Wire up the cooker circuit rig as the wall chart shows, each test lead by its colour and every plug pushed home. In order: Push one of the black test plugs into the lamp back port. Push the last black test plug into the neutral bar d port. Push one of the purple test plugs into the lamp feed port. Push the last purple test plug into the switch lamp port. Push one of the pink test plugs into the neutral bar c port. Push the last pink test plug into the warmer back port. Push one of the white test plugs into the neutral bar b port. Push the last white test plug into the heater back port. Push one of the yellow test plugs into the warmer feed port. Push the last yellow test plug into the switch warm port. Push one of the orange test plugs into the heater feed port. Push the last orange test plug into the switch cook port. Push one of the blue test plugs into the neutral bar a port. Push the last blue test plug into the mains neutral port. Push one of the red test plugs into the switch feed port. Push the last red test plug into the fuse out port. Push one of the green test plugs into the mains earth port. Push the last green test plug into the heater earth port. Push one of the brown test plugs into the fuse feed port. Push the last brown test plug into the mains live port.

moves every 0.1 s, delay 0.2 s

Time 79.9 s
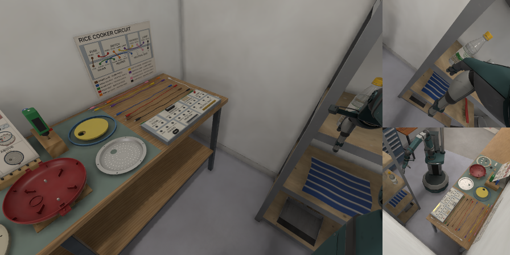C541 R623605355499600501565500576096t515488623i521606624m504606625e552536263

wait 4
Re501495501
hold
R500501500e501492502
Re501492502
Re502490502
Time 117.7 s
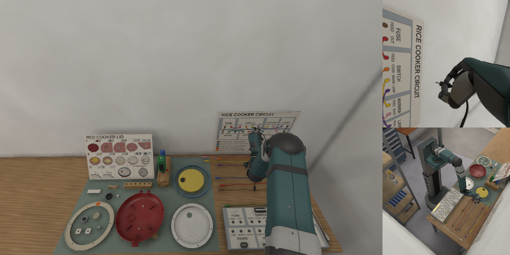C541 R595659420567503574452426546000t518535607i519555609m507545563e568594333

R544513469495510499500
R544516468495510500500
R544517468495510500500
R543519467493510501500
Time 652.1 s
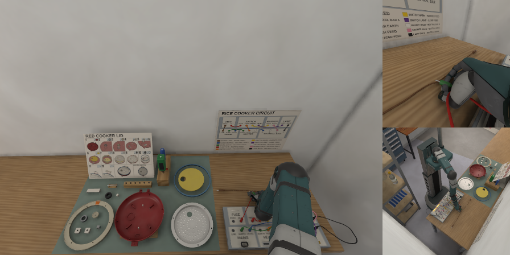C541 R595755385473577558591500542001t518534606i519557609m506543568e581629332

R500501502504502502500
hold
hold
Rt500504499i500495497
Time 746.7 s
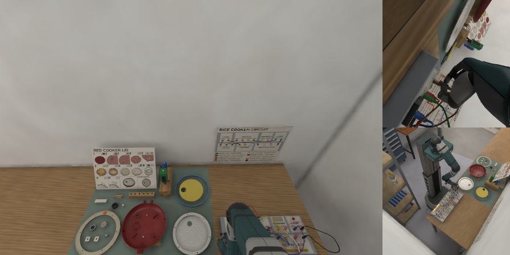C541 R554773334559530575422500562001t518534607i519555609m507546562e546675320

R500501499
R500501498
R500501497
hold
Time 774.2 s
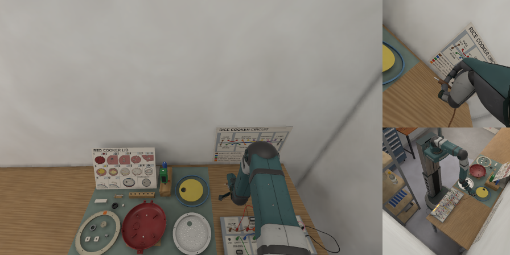C541 R558745394506597525507474596000t519535606i519555608m506545562e555616340

R505541513494512513500
R505541513494513513500
R506541513494513512500
R505541513494512511500
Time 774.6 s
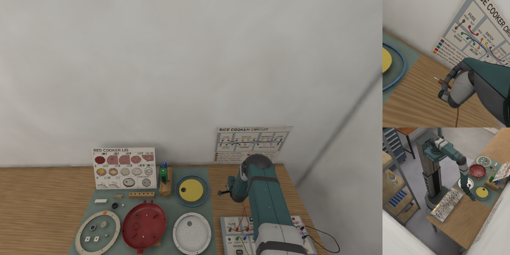C541 R559762400491598516528487595000t519535606i519555608m506545562e557632339

R500538511496508508500
R494534509498504505500
R490529508499500502500
R488525507
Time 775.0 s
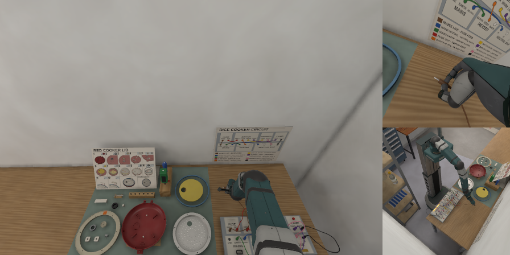C541 R559779405479597511542499591000t519535606i519555608m506545562e556651334

R490517505501498500500
R492510503501498500500t501516491i504484489
R495504502t500506498i501494497
Rt500499500i500501500
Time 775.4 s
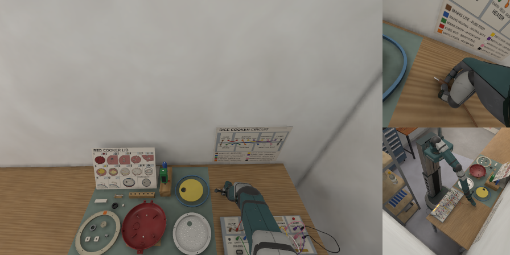C541 R555788407477597510541500591000t519535606i519555608m506545562e553663328

Rt500496501i499503500
Rt500494501i499505500
Rt499492499i499511499m500499505
Rt499494499i499509499m500498507
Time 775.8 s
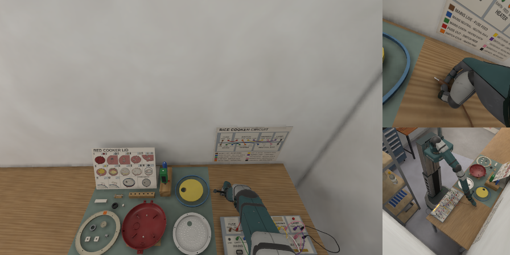C541 R554789408477597510540500592004t519533607i518557609m506545562e553664328

Rt499498499i499505499m500499508
Ri500501500m500500506
Rm500500505
R501498500
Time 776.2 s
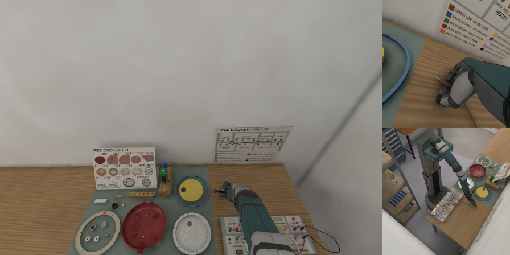C541 R554789408477597510540500592013t518527606i517566608m506544570e553664328

R501489499
R502480498501502501500m500500501
R505477492502507505500
R509481485504512508500
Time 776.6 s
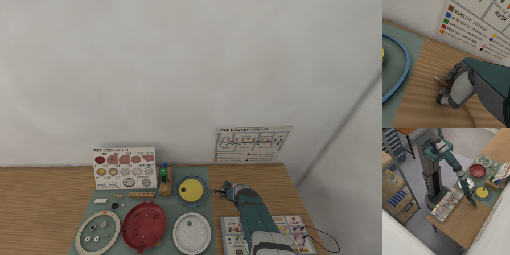C541 R554786407477597511541499591013t518527606i517566608m506543574e553658331

R511484483505513509500
R510487484505513508500
R508490488503510507500
R505494493502506504500
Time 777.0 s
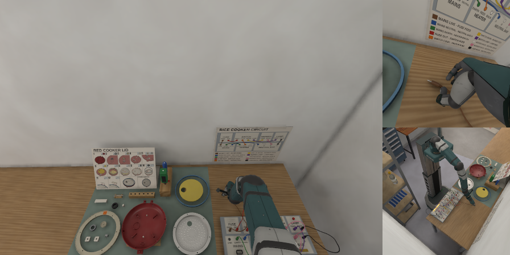C541 R557778402470593521555499584013t518527606i517566608m506543574e557647335

R502498497501503502500
hold
R500500500500500500500
hold
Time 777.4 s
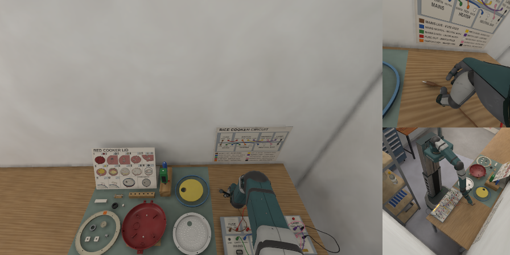C541 R559776400467591526562500579013t518527606i517566608m506543574e558645336

hold
R497504505499497498500
R493509510497493496500
R489514516496489493500
R487517519495487492500
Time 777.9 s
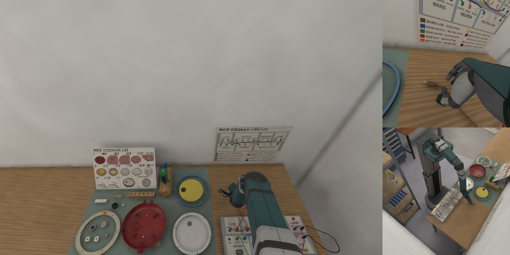C541 R558777402468592523558500582013t518527606i517566608m506543574e557647335

R489520518496489493500
R492520513497492495500
R496517506
R499512502500499499500
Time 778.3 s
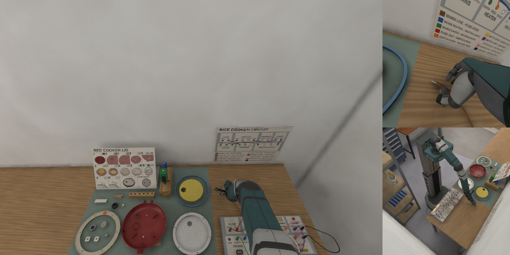C541 R554786408475596512544500590013t518527606i517566608m506543574e553660330

R501507500
hold
hold
R500500500500500500500t500505500i500495500
